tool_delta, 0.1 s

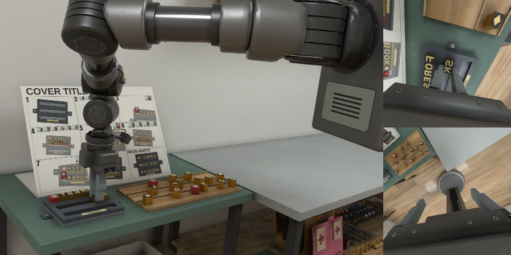R 341 -21 1028, 0 100 0, 93 0 37, 110. L -197 395 945, -1 100 0, 64 0 -77, 20. Camera 430, 2 21 98, 100 -10 0

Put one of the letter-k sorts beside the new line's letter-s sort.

R501500500 L501501503500500500515
